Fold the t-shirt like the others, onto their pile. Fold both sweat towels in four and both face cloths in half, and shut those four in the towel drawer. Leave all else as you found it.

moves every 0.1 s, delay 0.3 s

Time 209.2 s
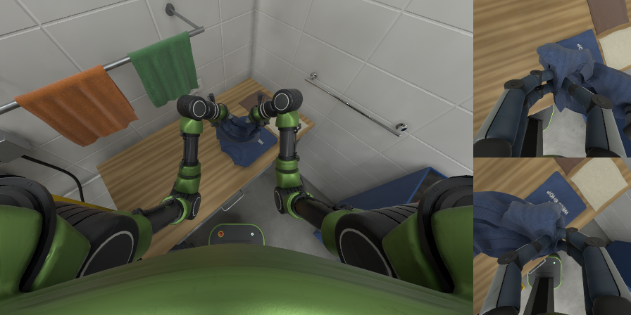C562 R524643368500591541599496510003t500490642i512510645m488511646e552648281 L483643369500591541597490522006t500520644i512495646m488498646e454649280 E500562

B512518440
B511516447
B509514454
B507512461
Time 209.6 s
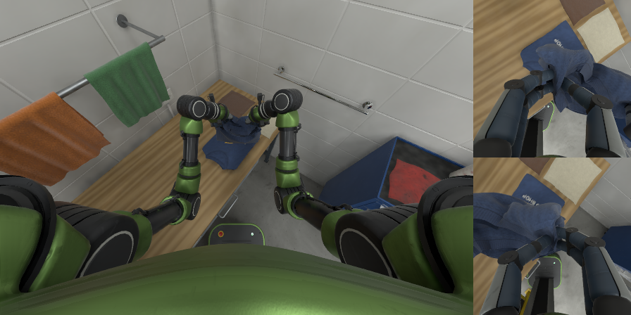C562 R524643368500591541599496510003t500491642i512510645m488511646e551648281 L483643369500591541597490522006t500519644i512495646m488498646e453649279 E500562

B506509470
B504506479
B502503488
hold
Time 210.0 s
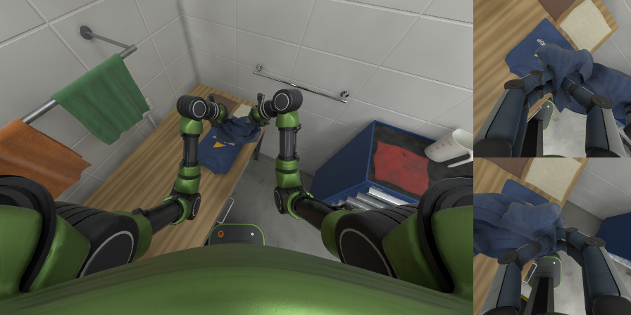C562 R524643368500591541599496510003t500491642i512510645m488511646e551648281 L483643369500591541597490522006t500519644i512495646m488498646e453649278 E500562

hold
hold
hold
hold
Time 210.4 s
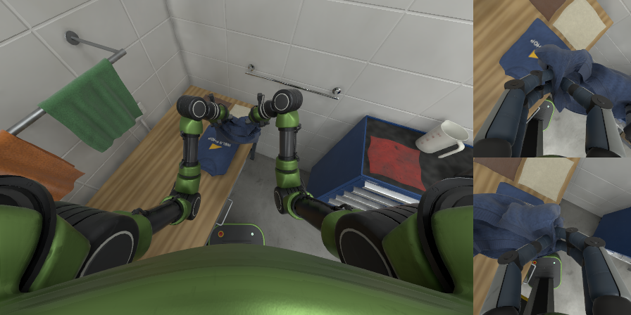C562 R524643368500591541599496510003t500491642i512510645m488511646e551648282 L483643369500591541597490522006t500519644i512495646m488498646e453649277 E500562

R492501507499503500500 L493501511500502501500
R485503514499506500500 L487503522499505502500
R479504521498508500500 L482504532499507503500
R476505524498509500500 L480505536499508504500
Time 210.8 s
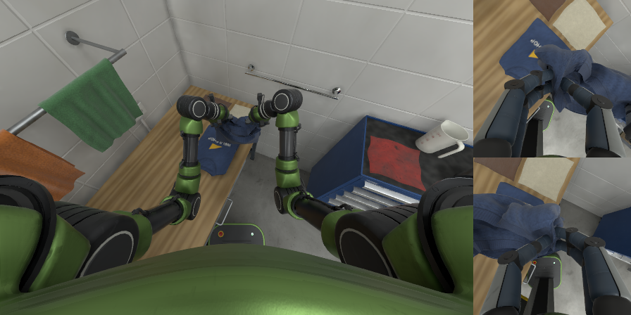C562 R524643368500591541599496510003t500491642i512510645m488511646e551648282 L483643369500591541597490522006t500519644i512495646m488498646e453649278 E500562

R476505525498509501500 L479505537499507504500
R475505524498509501500 L479505536499507504500
R476504523498509501500 L479504536499507504500i500513494
R476505523498510501500 L480503536499508504500t500484494
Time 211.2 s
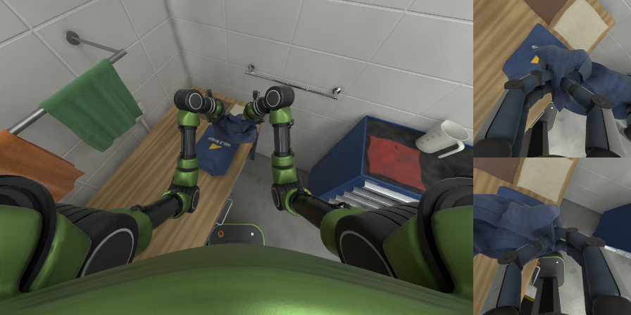C562 R518644374504592539600496501003t500491642i512510645m488511646e547645287 L478645379499592539599494515006t500519644i512495646m488498646e451646286 E500562

R476504524498510500500 L480504537499508504500
R476505524498510500500 L479504537499508504500m500513494
R476505524499509500500i500489495 L479505537499508503500
R476505524499509501500 L479504536499508503500
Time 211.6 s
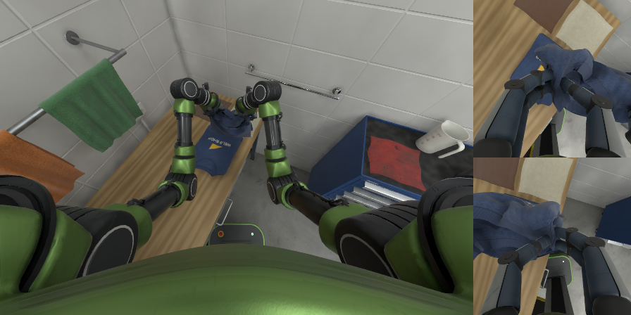C562 R512646381506593536600496493003t500491642i512510645m488511646e544642291 L472646389499592538600498509006t500519644i512495646m488498646e450642293 E500562

R476505524499509501500 L479504536499508504500
R476504524498509501500t500512495 L480504536499507504500
R476504524498510501500 L480504536499507504500
R478504523498509501500 L481504535499507504500
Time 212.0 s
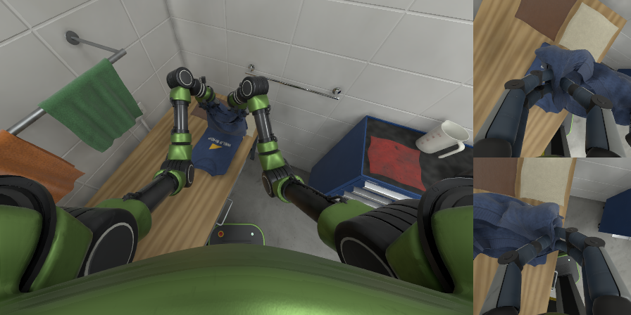C562 R503648390510594532598496481003t500491642i512510645m488511646e538636297 L465648402498593536600502499006t500519644i512495646m488498646e447633305 E500562

R484503516m500487495 L486502525
R491501509500504500500
hold
Ri500488495
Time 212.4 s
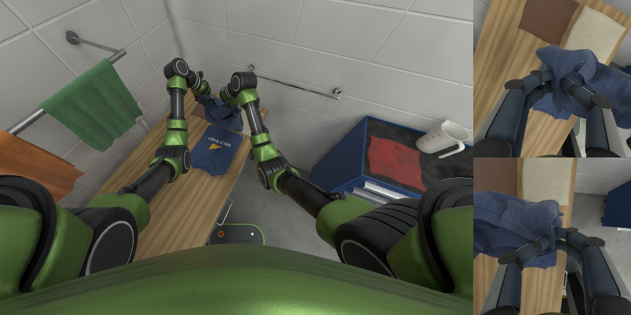C562 R497650397512595529596496473002t500491642i512510645m488511646e535632302 L459650413497594535600506492005t500519644i512495646m488498646e445625312 E500562

R501498498
hold
Rm500486494
L501499499500501500500
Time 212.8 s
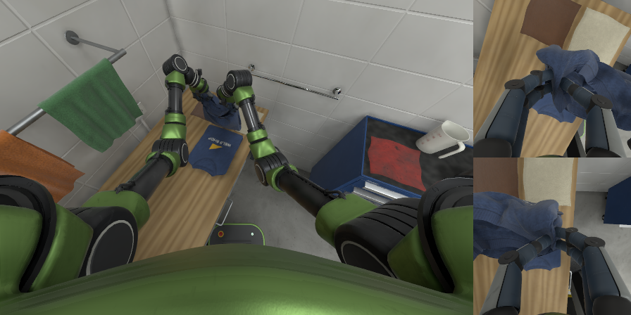C562 R494650399513595528595496469002t500491642i512509645m488511646e533630303 L457650416497594535599507490005t500519644i512495646m488498646e444622315 E500562

hold
hold
hold
hold
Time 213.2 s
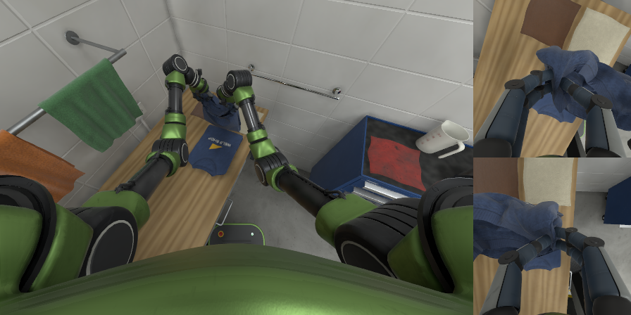C562 R494650399513595528595496469002t500491643i512509645m488511646e533630303 L457650416497594535599507490005t500519644i512495646m488498646e444622315 E500562

R502498498
R502498498 L502498499
hold
hold
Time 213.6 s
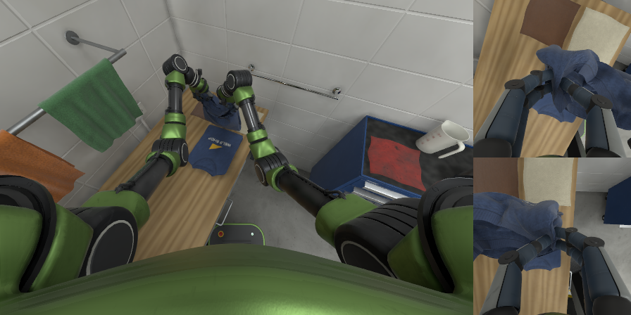C562 R494650399513595528595496469002t500491643i512509645m488511646e533630303 L457650416497594535599507489005t500519644i512495646m488498646e444622315 E500562

R501499498 L501498498
hold
hold
hold
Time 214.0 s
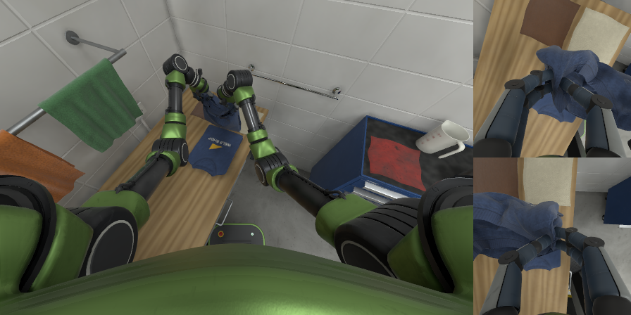C562 R495650399513595528595496469002t500491643i512509645m488511646e533630303 L457650416497594535599507489005t500519644i512495646m488498646e444622315 E500562

hold
hold
hold
hold
hold
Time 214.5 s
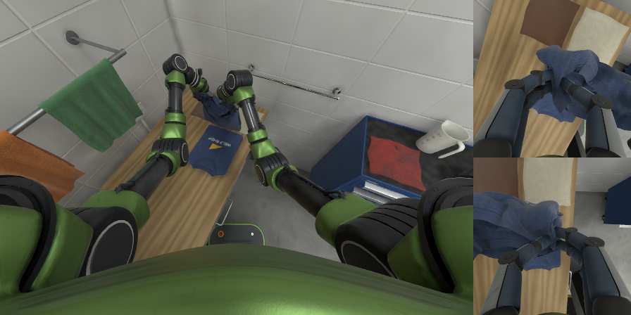C562 R495650399513595528595496469002t500491643i512509645m488511646e533630303 L457650416497594535599507489005t500519644i512495646m488498646e444622315 E500562

hold
R503509502 L503509502
R505520506499500501500 L504520506499500501500
R505529508498500501500 L505529507
R505531507 L504531507498500501500
R503531504498500501500 L503531504498500501500
R502530500498500502500 L501530500498500501500
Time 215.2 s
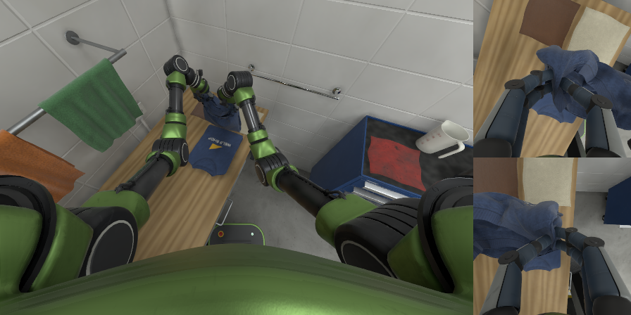C562 R495654400513595528595496469002t500491643i512509645m488511646e534630304 L458654418497594534599508489005t500519644i512495646m488498646e445621316 E500562

R499529495497500502500 L499529494497500501500
R497528489496500503500 L497528489496500501500
R494526484495499503500 L494526484494500501500
R493524480494500503500 L492525480493500501500
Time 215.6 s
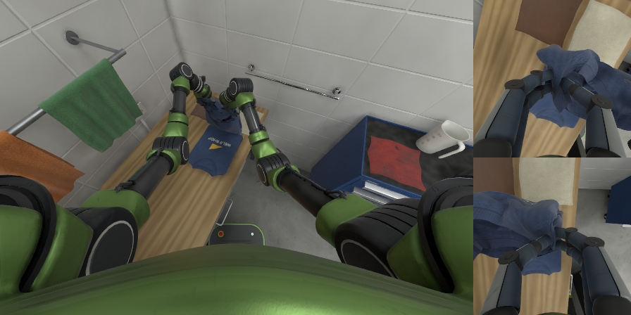C562 R496664402512596525595496469002t500491643i512509645m488511646e535631303 L459664419496595532599508489005t500519644i512495646m488498646e445620316 E500562

R491522477494500503500 L490522477493500502500m500513493
R490520475493500503500 L490519475493500502500
R489517473493500503500 L489516473493501502500
R489516472493500503500 L489515472493501502500
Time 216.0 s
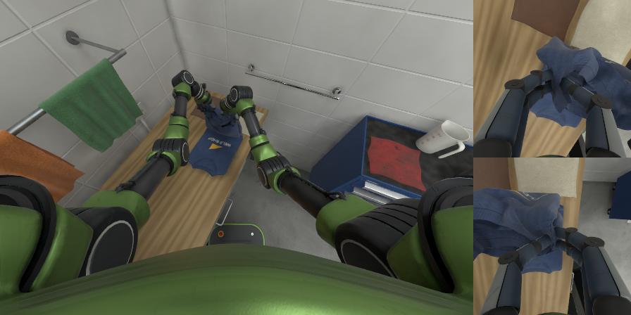C562 R494671398509597520595497470002t500491643i512509645m488511646e535632301 L457671415495596527599509489005t500519644i512495646m488498646e445622315 E500562

R489516472493500503500t500513494 L489516472493500502500
R489516472493500503500 L489516472493500503500
R489517473493500503500 L489517472492500503500
R489518474493500504500 L489517473492500503500
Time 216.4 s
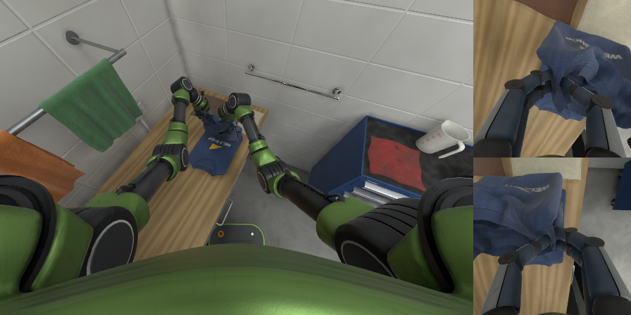C562 R491678390506599513595498470002t500491643i512509645m488511646e535635297 L453678407493598519599510488005t500519644i512495646m488498646e444626312 E500562

R490518474493500504500 L489518474492500503500
R490519474493500504500 L490518474493500503500
R490519474493500504500 L490519474493500504500
R490518476493500503500 L491518476493500504500
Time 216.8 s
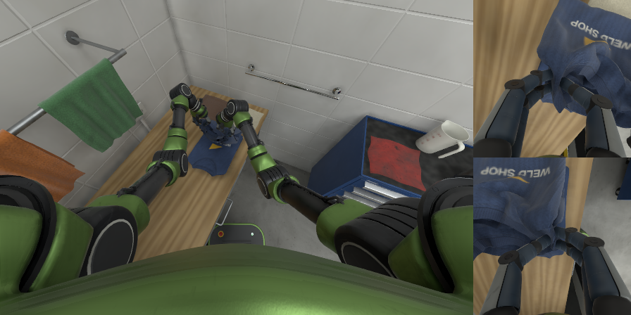C562 R487684381502600505595499470002t500491643i512509645m488511646e536639293 L449684398490599510598512487005t500519644i512495646m488498646e443630307 E500562

R493514482 L493513482i500514493
R497507489497500501500 Lt500484494
R499502495
hold
